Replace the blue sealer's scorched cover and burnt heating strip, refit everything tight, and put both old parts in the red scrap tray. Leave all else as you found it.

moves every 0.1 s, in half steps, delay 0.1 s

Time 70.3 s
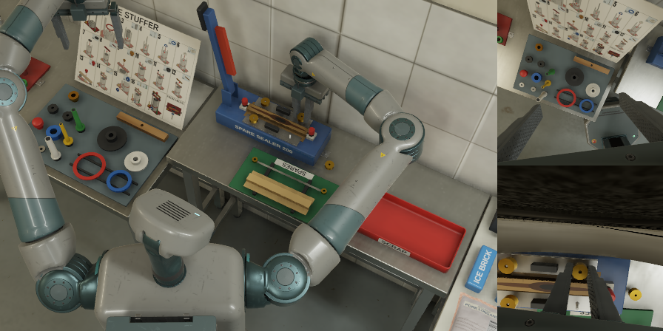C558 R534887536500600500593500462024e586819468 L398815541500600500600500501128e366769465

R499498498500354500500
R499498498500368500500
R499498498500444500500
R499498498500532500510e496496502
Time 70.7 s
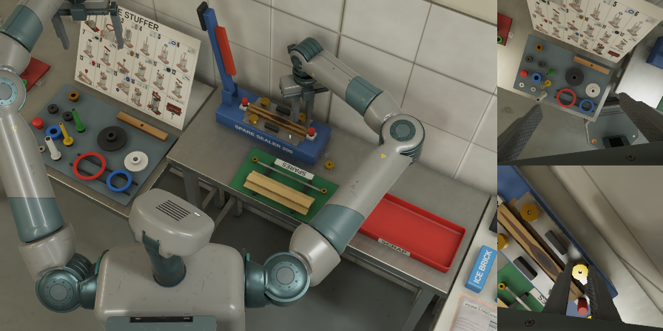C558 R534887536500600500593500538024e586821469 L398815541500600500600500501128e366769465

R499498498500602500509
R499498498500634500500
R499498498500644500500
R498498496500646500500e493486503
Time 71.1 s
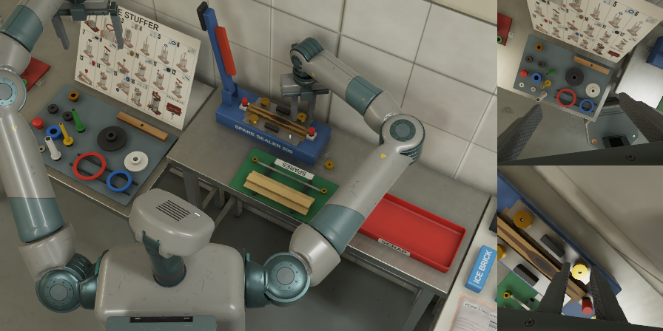C558 R534887536500600500599500489033e586819468 L398815542500600500600500501128e366769465

R498498496500646500500
R497496497500646500500
R499498498500646500500
R499498498500646500500e493488503
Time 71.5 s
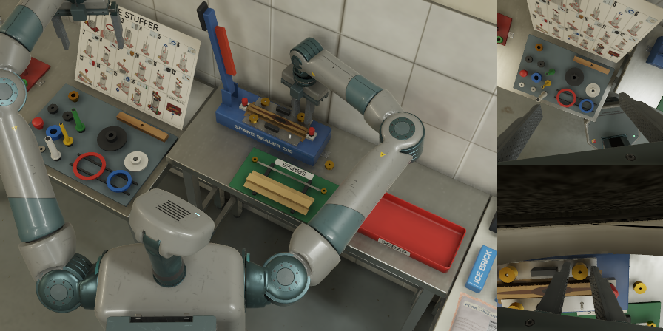C558 R534887536500600500561500420033e586817468 L398815541500600500600500501128e366769465

R499498498502646499500
R499498498502646499500
R497496499500648500500
R499498498501648502500e493486503
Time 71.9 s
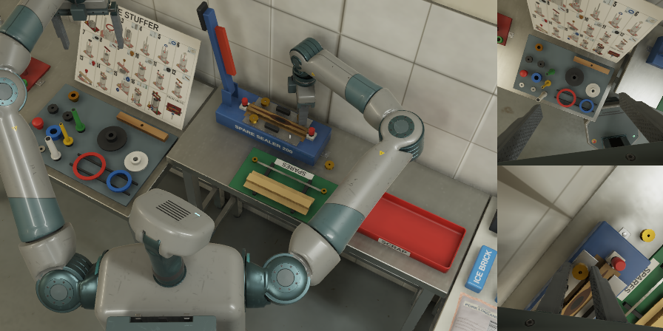C558 R534887536500600500484500401033e585815468 L398815541500600500600500501128e366769465

R499498498501648502500
R499498498500638500500
R498498496500600500500
R498498496500556500500
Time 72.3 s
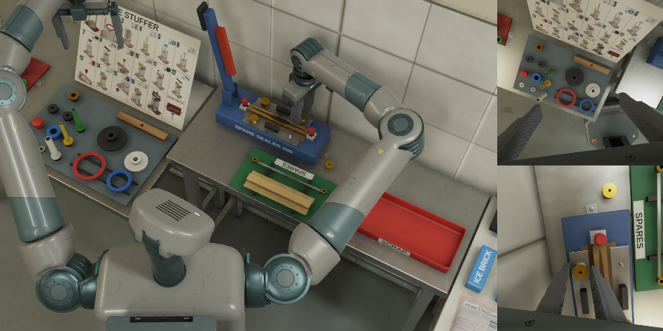C558 R534887536500600500418500443033e585812468 L398815541500600500600500501128e366769465

hold
hold
hold
hold
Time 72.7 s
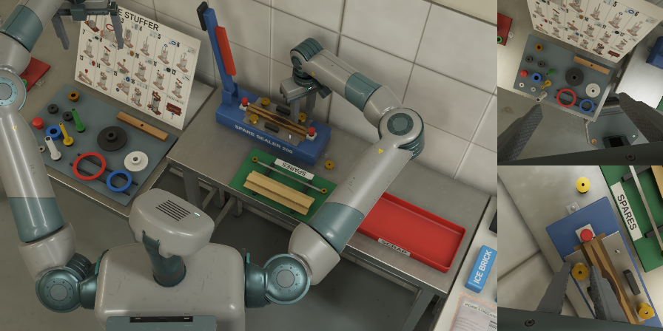C558 R534887536500600500410500457033e585812467 L398815541500600500600500501128e366769465

R499496498500456500483
R499496498500410500500e496508506
R499498498500372500500
R499498498502358499500
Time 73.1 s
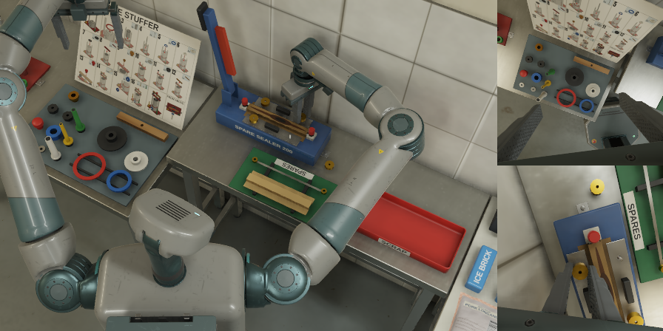C558 R534887536500600500431500427025e585813468 L398815542500600500600500501128e366769465

R499498498502354499500
R499498498502354499500e498512505
R499498498500354500500
R499498498500354500500
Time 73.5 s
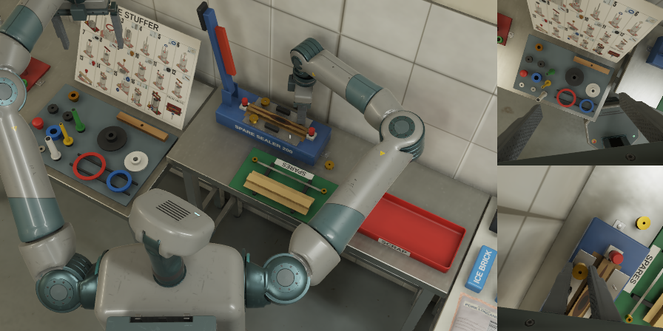C558 R534887536500600500506500400025e586815468 L398815541500600500600500501128e366769465

R499498498500352500500
R499498498502352499500
R499496498502354499500e498512505
R499496498502354499500
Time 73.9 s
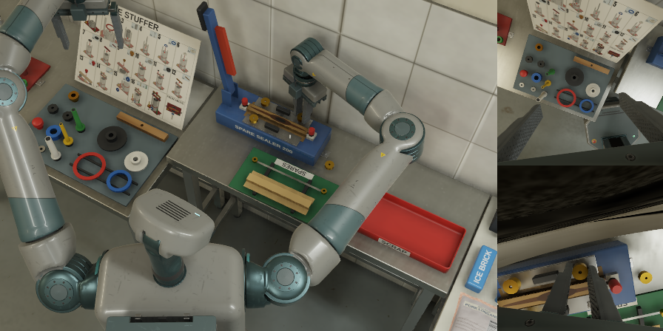C558 R534887536500600500577500436025e586818468 L398815542500600500600500501128e366769465

R499494498500354500500
R498492496499354498500
R499492498499354498500e494508507
R499492498502360499500e494502507
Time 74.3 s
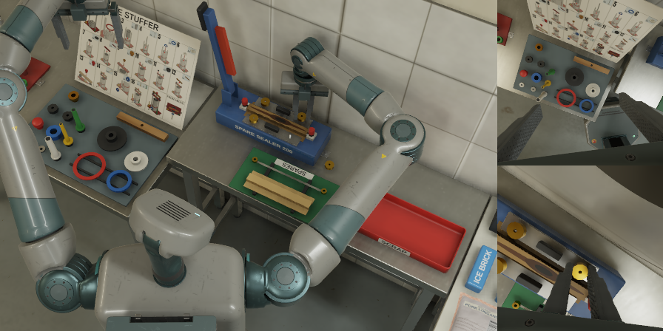C558 R534886536500600500599500512024e587820468 L398815542500600500600500501128e366769465

R499494498500398500500e495500504
R499494498500442500500
hold
hold
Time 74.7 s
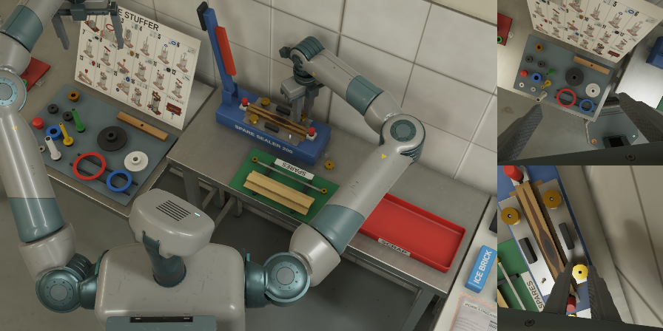C558 R534886536500600500584500554024e586819468 L398815541500600500600500501128e366769465

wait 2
R497494499
R497492497
R497486497
R500478496502504499500
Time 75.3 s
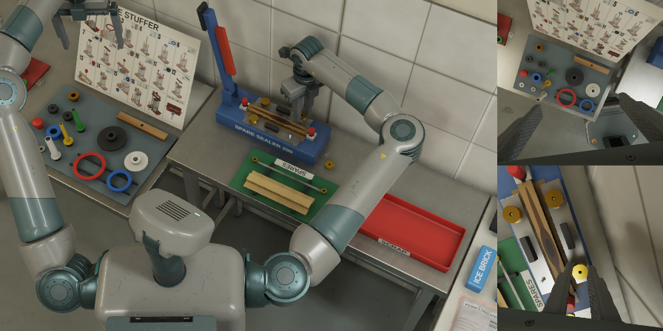C558 R534885536500600500584500554024e586819468 L398815542500600500600500501128e366769465

R508460492502522499500
R520446485500546500500
R548442469500574500500
R573454452498594501500
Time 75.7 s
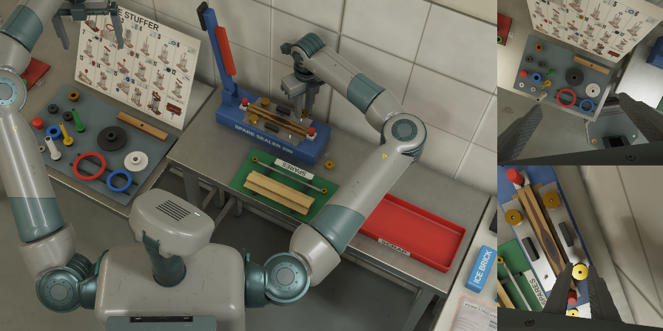C558 R536879535500600500591500542024e588816466 L398815542500600500600500501128e366769465

R593482439500606500500
R600512434500610500500
R593546439500612500500e566526426
R579572447498614501500e554530438
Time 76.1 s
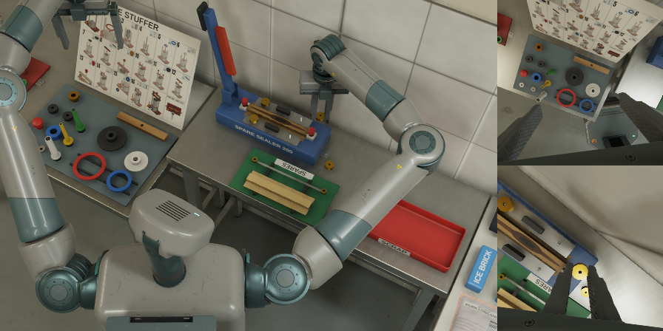C558 R551877526500600501599500485024e600817454 L398815541500600500600500501128e366769465

R561594459498612501500
R543602469500606500500
R526596480500592500500
R512580488500574500500
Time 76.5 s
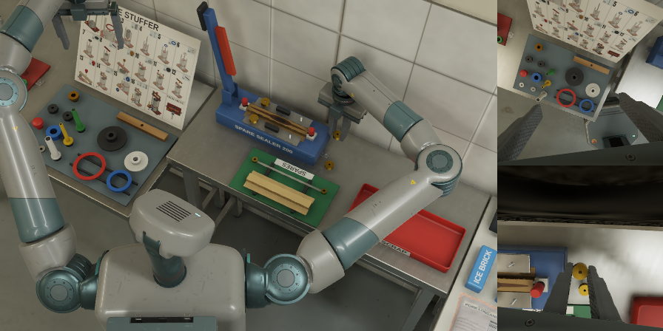C558 R561892520500600500572500431024e606824447 L398815541500600500600500501128e366769465

R504556494500548500500
R500536496
R499520498
R499510498502502499510
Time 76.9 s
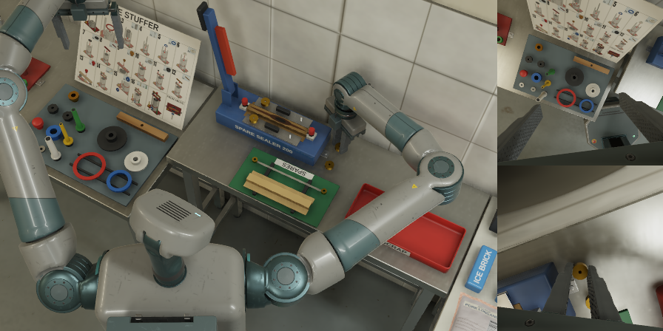C558 R562902519500600500551500414024e606827446 L398815542500600500600500501128e366769465

hold
R499500498500500500500
hold
hold
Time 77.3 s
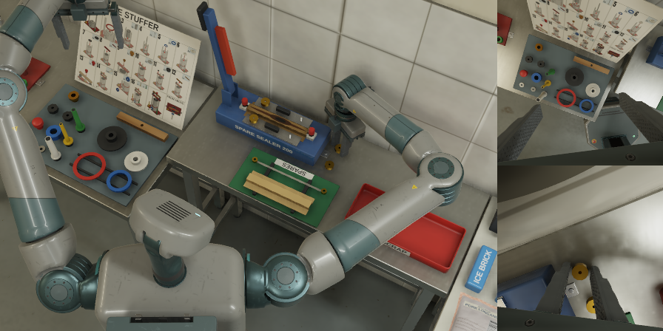C558 R562903519500600500550500414034e607827446 L398815541500600500600500501128e366769465

hold
R497494497
R497490497
R497482497
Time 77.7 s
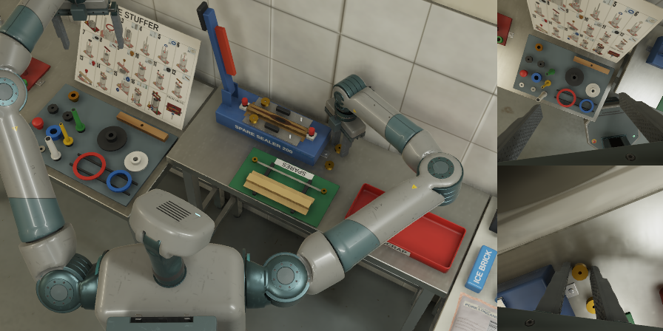C558 R562903519500600500550500414034e606827446 L398815541500600500600500501128e367769465

R497476499500504500500
R497462499500526500500
R496446502500556500500e494474502
R489428505501588502500e490464507
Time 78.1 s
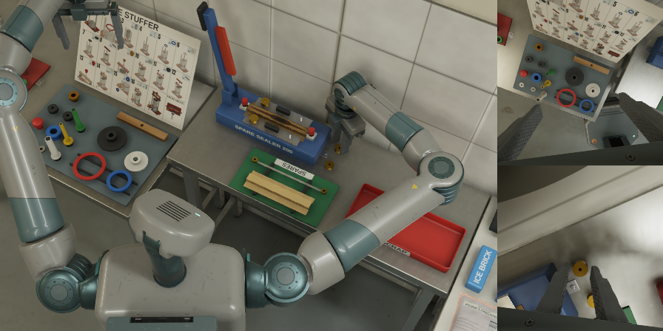C558 R562898519500600500540500408034e606825446 L398815542500600500600500501128e367769465

R480414509501610502500
R468410516501624502500
R456412523501630502500
R443424531498632501500e458452544
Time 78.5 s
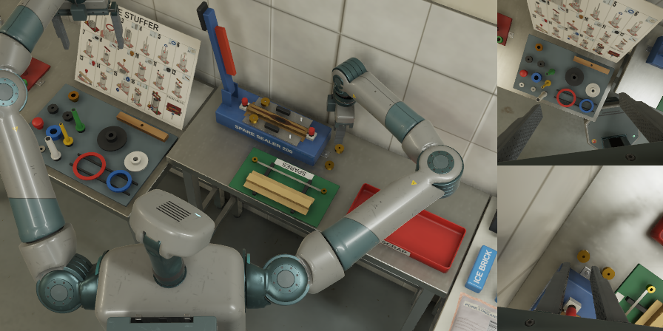C558 R558884521499600501477501403034e604819448 L398815541500600500600500501128e367769465

R433434537499632503500e448452552
R421448544499626503500e439454561
R409462552499614503500e431462567
R395476560501578502500
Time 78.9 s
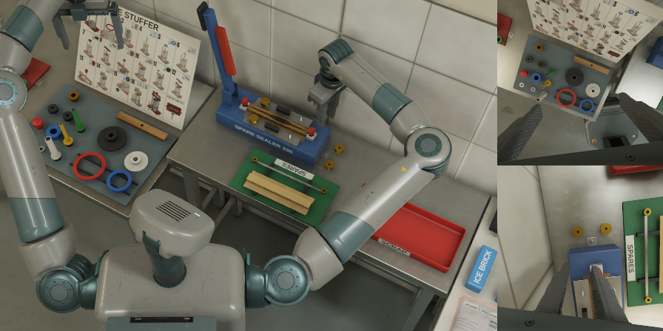C558 R546875528498600501419499441034e595811457 L398815541500600500600500501128e367769465

R382490565501544502500
R376504570
R374518571
R376530570503500503500
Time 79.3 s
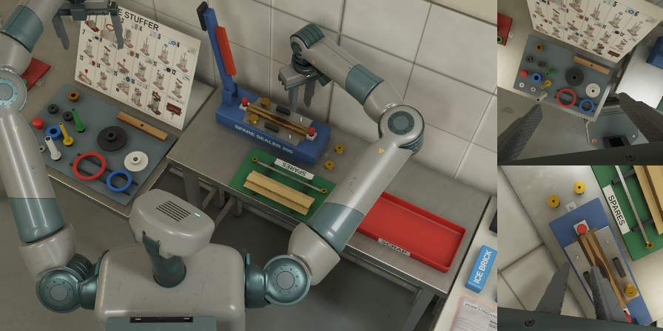C558 R527875540498600501409498458034e580809470 L398815542500600500600500501128e367769465

R384540565
R405546553e415522560
R428548541
R458540524
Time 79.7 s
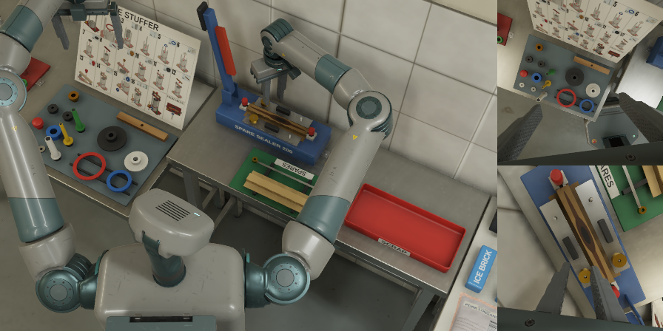C558 R511882549497600502410498457034e566811481 L398815542500600500600500501128e366769465

R479532511
R494518501
R499510498
hold
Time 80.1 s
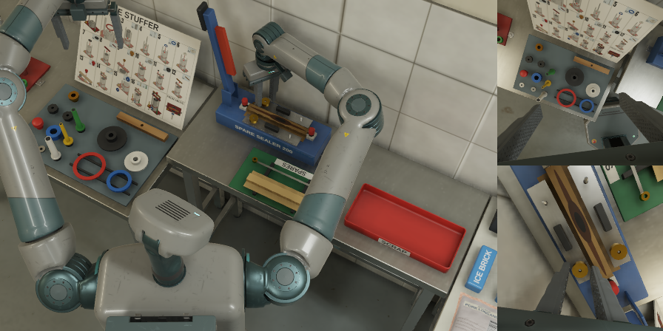C558 R508887551496600502410498457034e564814482 L398815541500600500600500501128e366769465

hold
hold
hold
R499498498500500500482
R499498498500492500500
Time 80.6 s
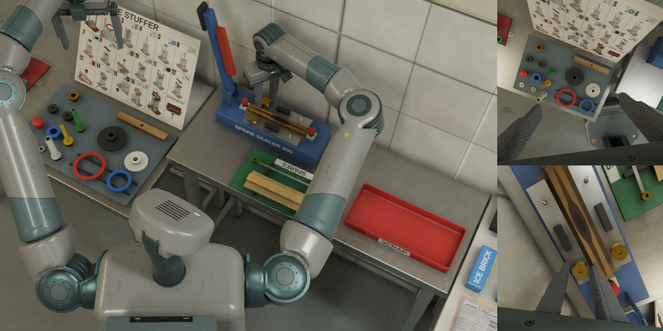C558 R508887551496600502410498457034e564814482 L398815542500600500600500501128e366769465

R499498498502454499500
R499498498504410498500
R499498498506376498500
R499498498506360498500
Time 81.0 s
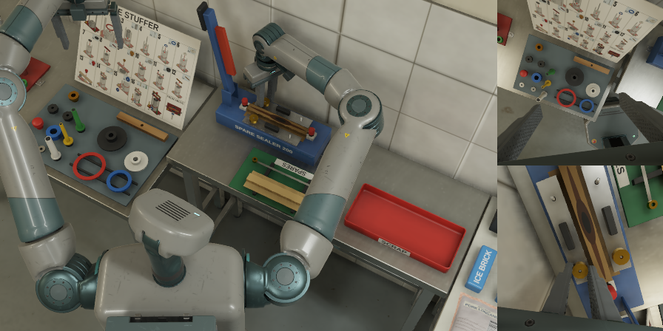C558 R508887551496600502425499434024e564815483 L398815541500600500600500501128e366769465

R501498497506356498500e498516505
R501498497506354498500
R501498497507354497500
R501498497507354497500
